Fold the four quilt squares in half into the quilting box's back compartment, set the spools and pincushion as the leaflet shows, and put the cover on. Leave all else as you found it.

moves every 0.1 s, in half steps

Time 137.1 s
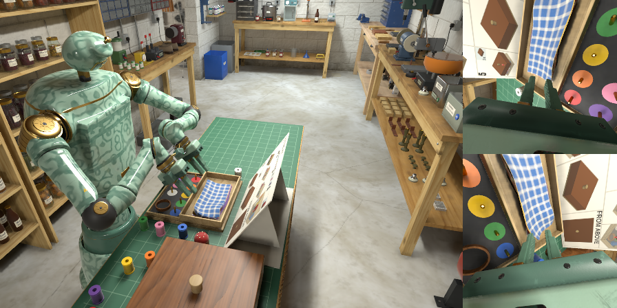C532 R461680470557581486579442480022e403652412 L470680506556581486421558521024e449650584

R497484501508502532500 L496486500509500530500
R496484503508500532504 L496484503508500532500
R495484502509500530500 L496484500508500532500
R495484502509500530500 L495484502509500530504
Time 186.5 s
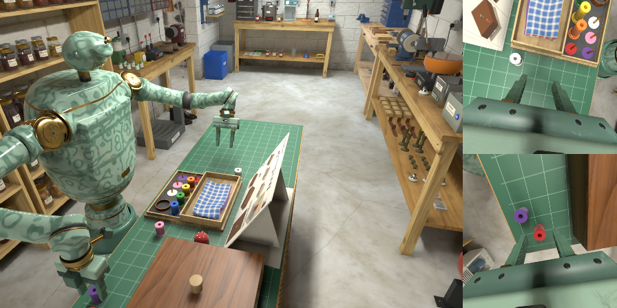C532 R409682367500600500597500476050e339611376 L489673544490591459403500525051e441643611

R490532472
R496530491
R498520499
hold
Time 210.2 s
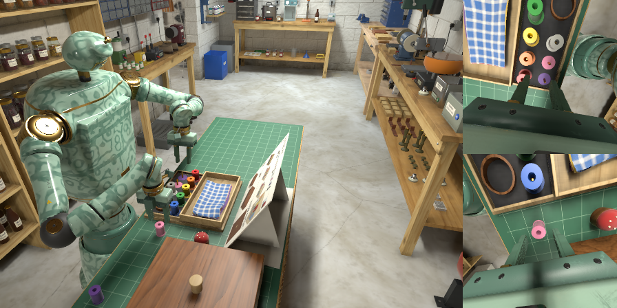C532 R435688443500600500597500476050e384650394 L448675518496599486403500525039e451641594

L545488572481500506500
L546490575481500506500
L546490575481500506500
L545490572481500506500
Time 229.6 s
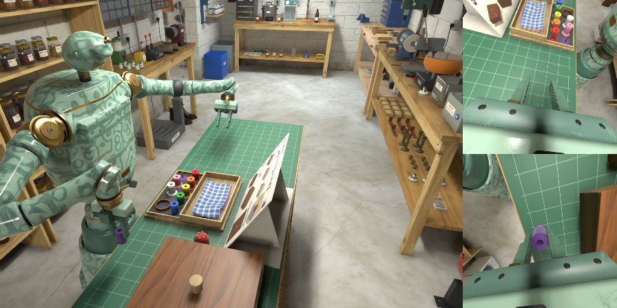C532 R413677418500600500597500476030e351631378 L485666582482571432403500525039e424634632

R527498594
R526498596
R528498597
R527498598
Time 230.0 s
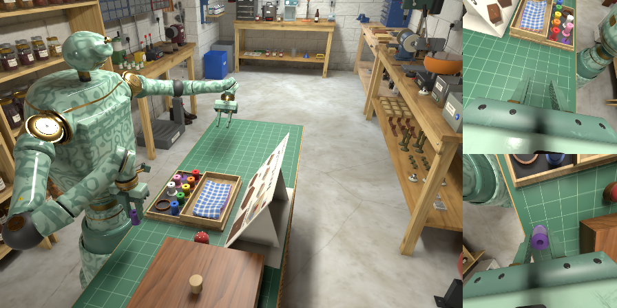C532 R419677438500600500597500476030e371639383 L485666582482571432403500525039e424634632

R527498598e601518545
R527498598e599514553
R529498599e597510561
R529498599e594504566
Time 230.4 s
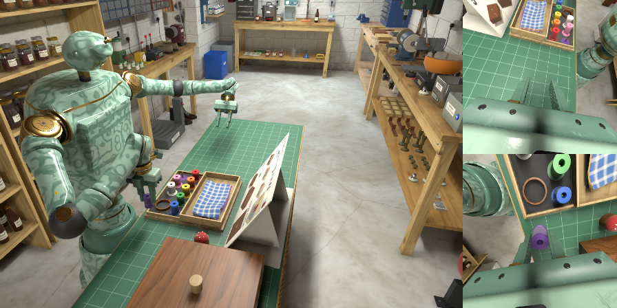C532 R425677459500600499597500476030e392642394 L485666582482571432403500525039e424634632

R529498599e587502571
R529498599e579500576
R529498599e569500582
R527500598e561500585
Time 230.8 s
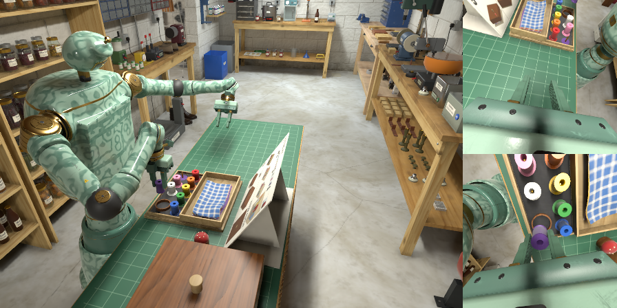C532 R431677479500600499597500476030e410641411 L485666582482571432403500525039e424634632

R527500598e555502588
R527498598e548502589
R528498597e538502591
R527498594e529502590
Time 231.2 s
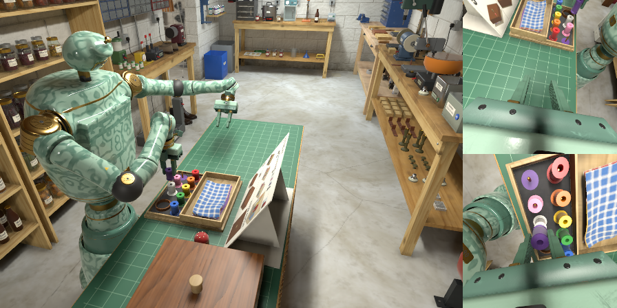C532 R436677500500600499597500476030e420641430 L485666582482571432403500525039e424634632

R525500593e524502590
R526502591e517504591
R526510587e506510590
R523516580e500510580
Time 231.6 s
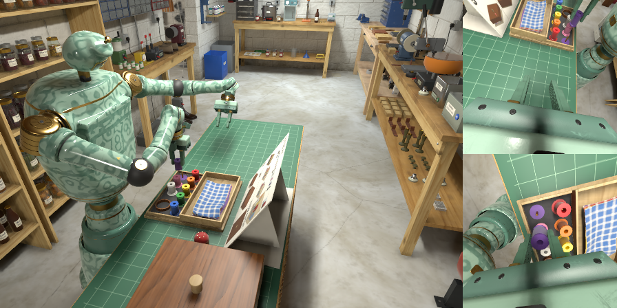C532 R441678518500600499597500476030e424641449 L485666582482571432403500525039e424634632

R514524550e497510548
R506526519e495512513
R502522501
R499518497
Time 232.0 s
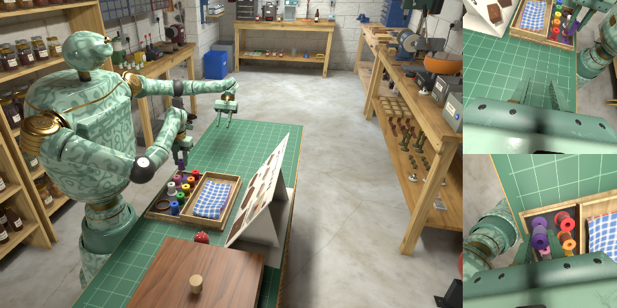C532 R443683523500600500597500476030e423643455 L485666582482571432403500525039e424634632

R501514498
R500510500
hold
R498502499
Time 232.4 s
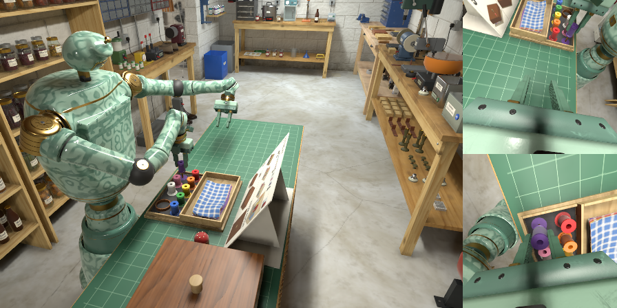C532 R443685523500600500597500476030e422645455 L485666582482571432403500525039e424634632

R498500499
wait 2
R497500501
R497502501
R497506501
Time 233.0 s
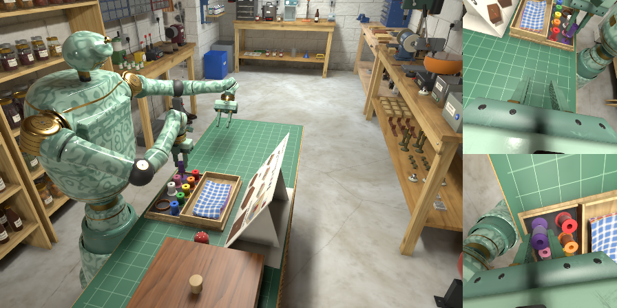C532 R442685523500600500597500476030e422645455 L485666582482571432403500525039e424634632

R499510502
R500514500
R500514500
R498516499
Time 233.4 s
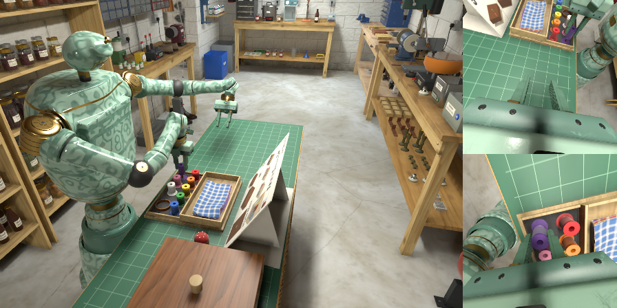C532 R442688523500600500597500476030e421647455 L485666582482571432403500525039e424634632

R498518499
R498518499
R500516500
R500514500
